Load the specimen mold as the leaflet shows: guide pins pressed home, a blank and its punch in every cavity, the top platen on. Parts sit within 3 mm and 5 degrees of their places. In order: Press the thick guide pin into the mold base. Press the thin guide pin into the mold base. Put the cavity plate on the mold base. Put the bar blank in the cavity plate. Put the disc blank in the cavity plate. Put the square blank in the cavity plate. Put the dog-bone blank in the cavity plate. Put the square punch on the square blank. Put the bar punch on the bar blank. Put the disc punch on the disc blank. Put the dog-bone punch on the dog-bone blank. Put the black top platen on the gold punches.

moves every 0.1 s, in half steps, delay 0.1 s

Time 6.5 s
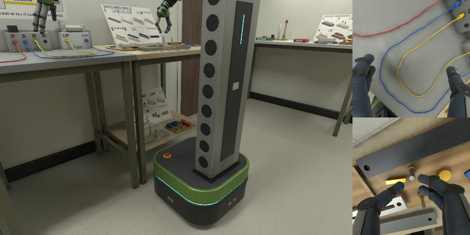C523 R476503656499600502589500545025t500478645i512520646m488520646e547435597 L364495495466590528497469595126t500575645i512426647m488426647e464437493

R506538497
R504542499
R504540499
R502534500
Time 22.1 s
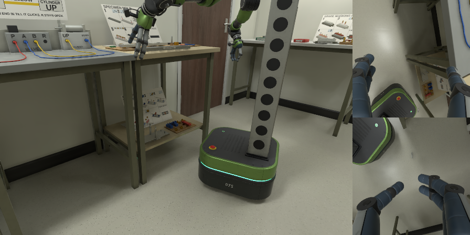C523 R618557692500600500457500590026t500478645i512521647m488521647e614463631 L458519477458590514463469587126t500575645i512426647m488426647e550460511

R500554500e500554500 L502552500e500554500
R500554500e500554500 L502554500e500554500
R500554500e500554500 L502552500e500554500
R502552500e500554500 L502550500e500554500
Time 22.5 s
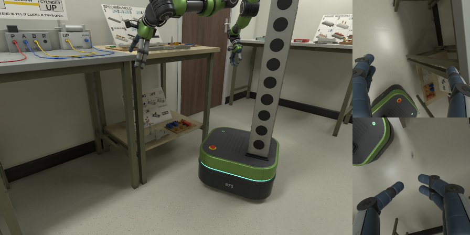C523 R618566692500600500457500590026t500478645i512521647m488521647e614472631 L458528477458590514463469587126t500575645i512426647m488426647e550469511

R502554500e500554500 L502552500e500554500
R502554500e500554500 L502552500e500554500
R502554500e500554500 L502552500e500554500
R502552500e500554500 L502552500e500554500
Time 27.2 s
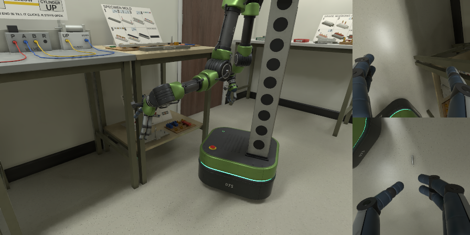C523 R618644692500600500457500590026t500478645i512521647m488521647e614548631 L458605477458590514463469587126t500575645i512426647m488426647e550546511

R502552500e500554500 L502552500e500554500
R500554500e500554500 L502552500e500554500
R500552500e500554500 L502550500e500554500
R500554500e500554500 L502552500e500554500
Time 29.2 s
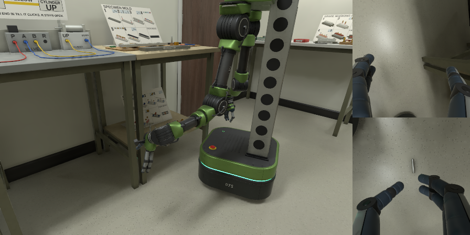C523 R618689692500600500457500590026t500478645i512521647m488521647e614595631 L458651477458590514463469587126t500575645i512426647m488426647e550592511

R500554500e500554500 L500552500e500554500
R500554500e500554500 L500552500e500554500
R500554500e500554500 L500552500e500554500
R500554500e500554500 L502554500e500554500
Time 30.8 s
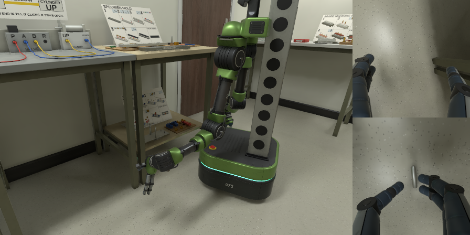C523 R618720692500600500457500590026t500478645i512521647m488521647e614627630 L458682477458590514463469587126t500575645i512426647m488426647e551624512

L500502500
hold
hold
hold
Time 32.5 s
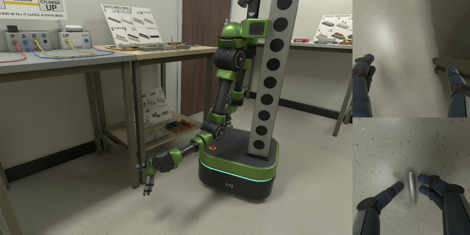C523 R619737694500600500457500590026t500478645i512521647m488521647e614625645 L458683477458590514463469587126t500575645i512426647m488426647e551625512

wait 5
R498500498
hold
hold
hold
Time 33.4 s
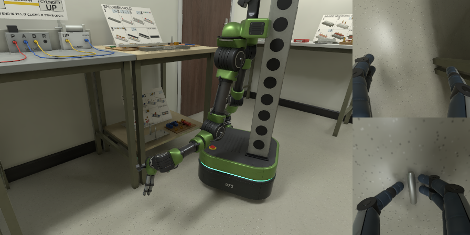C523 R619738694500600500457500590026t500478645i512521647m488521647e614625645 L458683477458590514463469587126t500575645i512426647m488426647e551625512

Rt500504500i500495500m500496500
Rt500505500i500494500m500495500
Rt500505500m500495500
Rt500505500i500494500m500495500
Rt500505500i500494500m500495500
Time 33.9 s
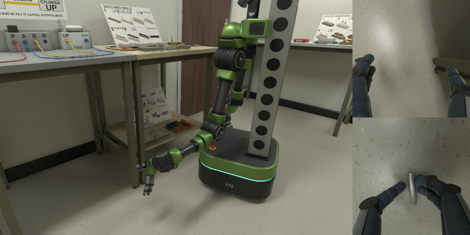C523 R619738694500600500457500590017t500482645i512516647m488517647e614625645 L458683477458590514463469587126t500575645i512426647m488426647e551625512

Rt500505500i500494500m500495500
Rt500501500i500498499m500495500
Rt500502499i500497498m500499499
Rt500509496i500491496m500493497
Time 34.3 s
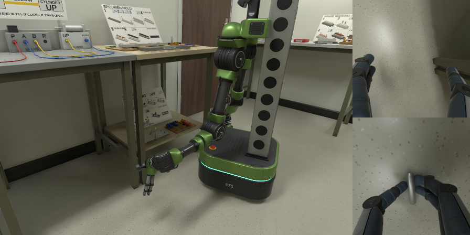C523 R619737694500600500457500590011t500485646i512513648m488513647e614625645 L458683477458590514463469587126t500575645i512426647m488426647e551625512

Rt500518492i500486494m500488494
Rt500522489i500482492m500484493
Rm500484493
Rt500519490
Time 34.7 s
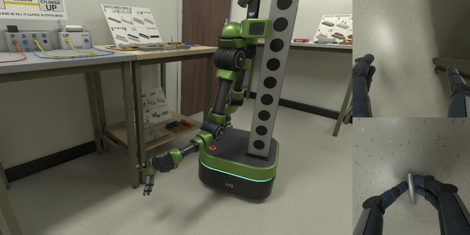C523 R619738694500600500457500590008t500487645i512512647m488513646e614625645 L458683477458590514463469587126t500575645i512426647m488426647e551625512

Rt500519491i500482492
hold
hold
R500492500
R500482500
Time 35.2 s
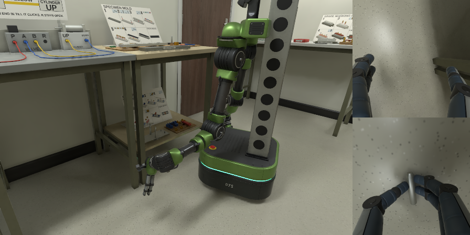C523 R619738694500600500457500590008t500487644i512512647m488513646e614625645 L458683477458590514463469587126t500575645i512426647m488426647e551625512

R500476500
R500472500
R500468500
R500466500
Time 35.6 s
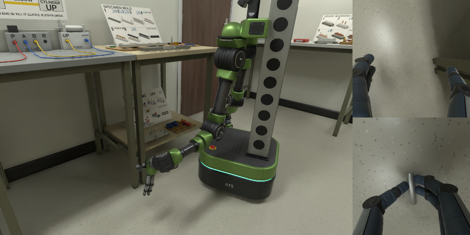C523 R619734694500600500457500590008t500487644i512512647m488513646e614626642 L458683477458590514463469587126t500575645i512426647m488426647e551625512

hold
R500486500
hold
hold
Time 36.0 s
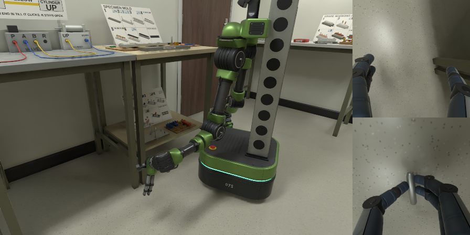C523 R619730694500600500457500590008t500487644i512512647m488513646e614626638 L458683477458590514463469587126t500575645i512426647m488426647e551625512

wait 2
R500496500t500518491m500483492 L500494500
R500488500e500490498 L500488500e500490500
R500480500e500480498 L500478500e500480500
R502470500e500468500 L500470500e500468500
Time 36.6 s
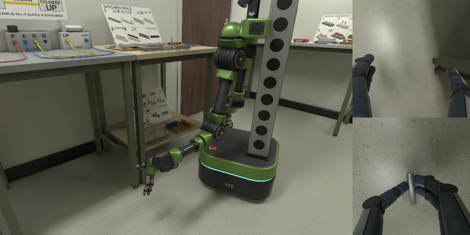C523 R619729694500600500457500590008t500487644i512512647m488513646e614625638 L458682477458590514463469587126t500575645i512426647m488426647e551623512

R502462500e500460500 L502460500e500460500
R500452500e500454498 L502452500e500452500
R500442500e499450494 L502442500e502450502
R500434500e500448490 L500434500e502448502
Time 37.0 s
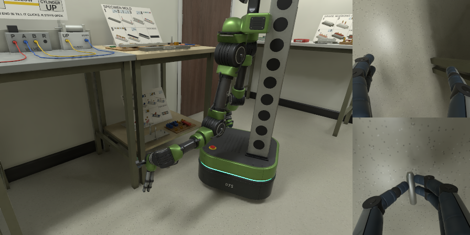C523 R619724694500600500457500590008t500487644i512512647m488513646e614620638 L458676477458590514463469587126t500575645i512426647m488426647e551619512

R500438500e501448492 L500438500e500446502
R500440500e499446496 L500440500e500446500
R500444500e500446498 L500444500e500446500
R500444500e500446498 L500444500e500446500
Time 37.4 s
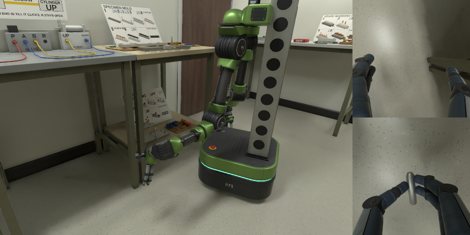C523 R619712694500600500457500590008t500487644i512512647m488513646e614609637 L458665477458590514463469587126t500575645i512426647m488426647e551608512

R500446500e500446498 L500444500e500446500
R500448502e500446500 L500446500e500446500
R500446502e500446500 L502446500e500446500
R500446502e500446500 L502448500e500446500
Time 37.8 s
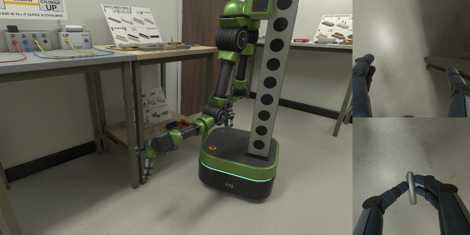C523 R619704694500600500457500590008t500487644i512512647m488513646e614603637 L458657477458590514463469587126t500575645i512426647m488426647e551601512

R500446500e500446500 L502448500e500446500
R500446500e500446498 L500446500e500446500
R500446500e500446498 L500444500e500446500
R500446500e500446498 L500444500e500446500
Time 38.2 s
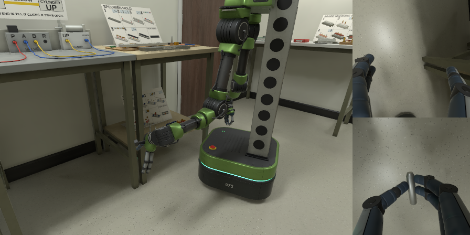C523 R619695694500600500457500590008t500487644i512512647m488513646e614592637 L458647477458590514463469587126t500575645i512426647m488426647e551590512

R502448500e500446500 L500446500e500446500
R502448500e500446500 L502448500e500446500
R502444500e500446498 L502444500e500446500
R500444500e500446498 L502444500e500446500
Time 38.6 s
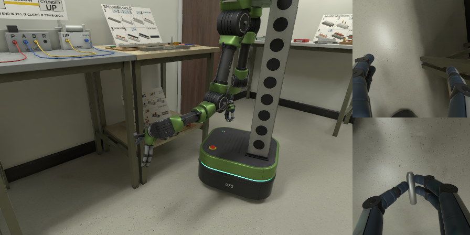C523 R619686694500600500457500590008t500487644i512512647m488513646e614583637 L458639477458590514463469587126t500575645i512426647m488426647e551581512

R500446500e500446498 L500446500e500446500
R500446500e500446498 L500446500e500446500
R500446500t500518492m500482492e500446500 L500446500e500446500
R500444500e500446498 L502444500e500446500
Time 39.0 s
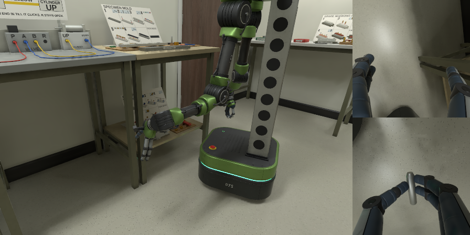C523 R619678694500600500457500590008t500487644i512512647m488513646e614576637 L458631477458590514463469587126t500575645i512426647m488426647e551575512

R500448500e500446500 L502446500e500446500
R500448500e500446500 L502446500e500446500
R500448500e500446500 L500448500e500446500
R502444500e500446498 L500444500e500446500
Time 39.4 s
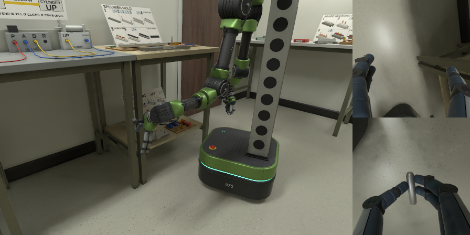C523 R619668694500600500457500590008t500487644i512512647m488512646e614565637 L458621477458590514463469587126t500575645i512426647m488426647e551563512

R502442500e500446498 L500444500e500446500
R502444500e500446498 L502444500e500446500
R500446500e500446500 L502446500e500446500
R500446500e500446500 L502446500e500446500
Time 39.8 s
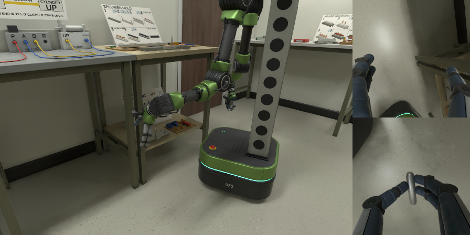C523 R619659694500600500457500590008t500487644i512512647m488512646e614556637 L458612477458590514463469587126t500575645i512426647m488426647e551555512

R500446500e500446500 L502446500e500446500
R500448500e500446502 L502448500e500446500
R500454500e499446504 L500454500e500446498
R502462500e499448508 L500460500e498450498
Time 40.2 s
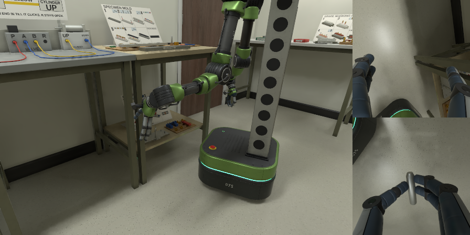C523 R619651694500600500457500590008t500487644i512512647m488512646e614550637 L458604477458590514463469587126t500575645i512426647m488426647e551548512

R502472500e499460506 L500470500e498462498
R502480500e500476502 L502480500e500476500
hold
hold
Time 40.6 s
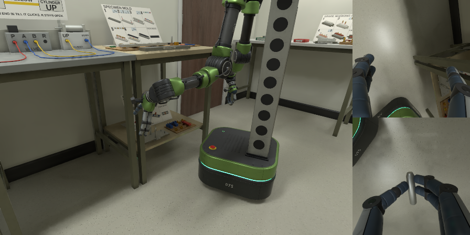C523 R619646694500600500457500590008t500487644i512512647m488512646e614543638 L458599478458590514463469587126t500575645i512426647m488426647e551541512

hold
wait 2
R500494500e500494498 L500492500e500494500
R500486500e500486498 L500484500e500486500
R500476500e500476498 L500474500e500476500
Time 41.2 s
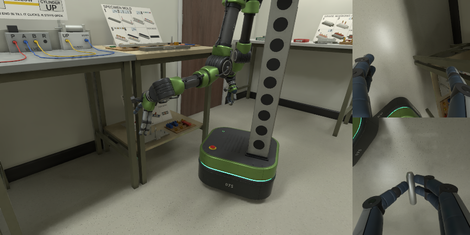C523 R619645694500600500457500590008t500487644i512512647m488512646e614542638 L458598477458590514463469587126t500575645i512426647m488426647e551540512

R500466500e500466498 L502466500e500466500
R502456500e500458498 L502458500e500456500
R502448500e500450498 L502448500e500450500
R502440500e499448494 L502440500e500446500
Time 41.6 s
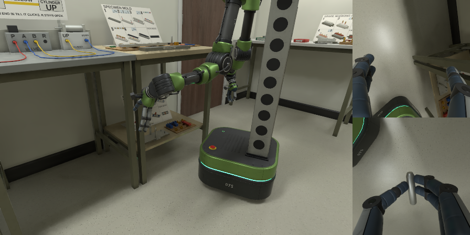C523 R619640694500600500457500590008t500487644i512512647m488512646e614535638 L458593477458590514463469587126t500575645i512426647m488426647e551534512

R500436500e501446492 L502434500e502446502
R500436500e501446492 L502436500e500446502
R500440500e499446496 L502440500e500446500
R502442500e499446496 L502442500e500446500
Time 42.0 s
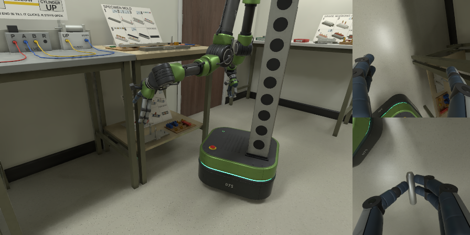C523 R619630694500600500457500590008t500487644i512512647m488512646e614526637 L458582477458590514463469587126t500575645i512426647m488426647e551525512

R502446500e500446500 L500446500e500446500
R502446500e500446500 L500444500e500446500
R500444500e500446498 L500444500e500446500
R500444502e500446500 L502444500e500446500
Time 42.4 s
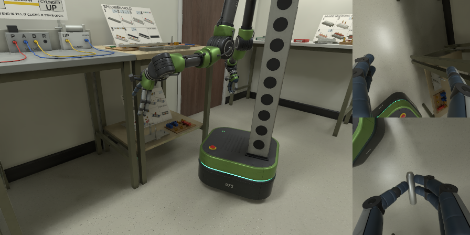C523 R619621694500600500457500590008t500487644i512512647m488512646e614518637 L458573478458590514463469587126t500575645i512426647m488426647e551516512

R500444500e500446498 L502444500e500446500
R502446500e500446500 L502444500e500446500
R502446500t500517493m500482491e500446500 L502446500e500446500
R502448500e500446500 L502448500e500446500
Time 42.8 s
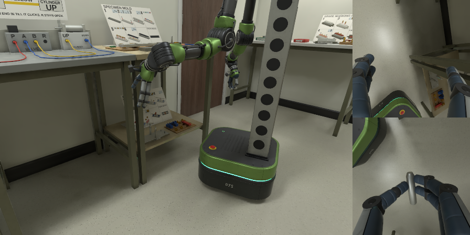C523 R619611694500600500457500590008t500487644i512512647m488512646e614509637 L458564478458590514463469587126t500575645i512426647m488426647e551507512

R500444500e500446498 L502444500e500446500
R500444500e500446498 L502444500e500446500
R500444500e500446498 L502444498e500446500
R502448500e500446500 L502446500e500446500
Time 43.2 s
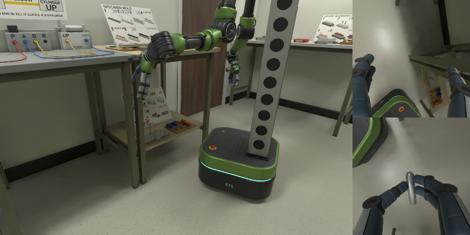C523 R619603694500600500457500590008t500487645i512512647m488512646e614500637 L458555478458590514463469587126t500575645i512426647m488426647e551498512

R502444500e500446498 L502444500e500446500
R502446500e500446500 L500446500e500446500
R502446500e500446500 L502446500e500446500
R502446500e500446500 L502446500e500446500
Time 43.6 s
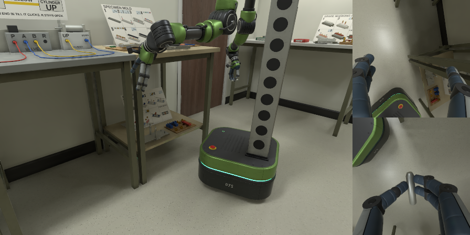C523 R619595694500600500457500590008t500486645i512512647m488512646e614493637 L458548478458590514463469587126t500575645i512426647m488426647e551491512

R502444502e500446498 L502444500e500446500
R500446500e500446500 L502446500e500446500
R500448500e500446500 L502446500e500446500
R500448500e500446500 L502446500e500446500
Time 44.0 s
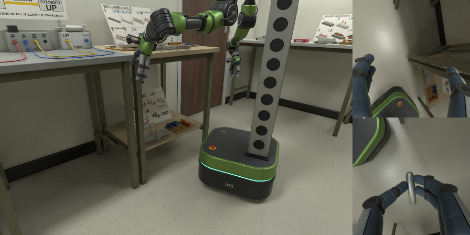C523 R619586694500600500457500590008t500486645i512512647m488512646e614484637 L458539478458590514463469587126t500575645i512426647m488426647e551483512

R502446500e500446498 L502444500e500446500
R502444500e500446498 L502444500e500446500
R502444500e500446498 L502446500e500446500
R502446500e500446498 L502446500e500446500
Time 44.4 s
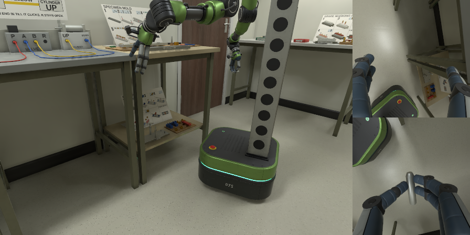C523 R619576694500600500457500590008t500486645i512512647m488512646e614473637 L458529478458590514463469587126t500575645i512426647m488426647e551472512

R502446500e500446498 L502446498e500446500
R502446500e500446498 L502444498e500446500
R502448500e500446502 L502448500e500446498
R502456500e499444506 L502454500e498446498
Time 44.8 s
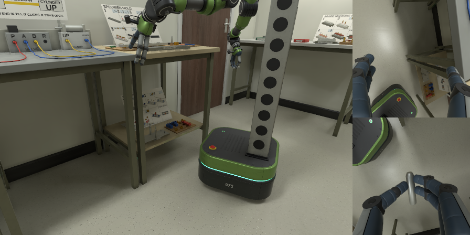C523 R619567694500600500457500590008t500486645i512512647m488512646e614464637 L458520477458590514463469587126t500575645i512426647m488426647e551463512

R502464500e499452508 L500464500e498452498
R500474500e499466506 L500474500e498466498
Re500482502 Le500482500
L502492500
